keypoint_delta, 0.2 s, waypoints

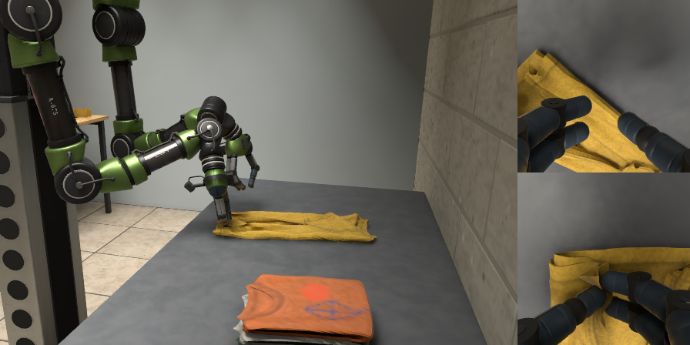R -89 434 1112, 17 98 13, -9 -12 99, 0, tips 0 -6 142, 12 7 145, -12 7 145. L -37 375 1262, 19 96 -22, 77 0 64, 21, tips 0 20 145, 12 -18 146, -12 -18 146. Base. Camera 1268, 0 26 97, 100 -1 0

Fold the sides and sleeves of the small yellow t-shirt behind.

R499501501501499504499495518t500492503i500506502m500506502 L500500500496500497503500503t500500500i500500500m500500500 B500500500
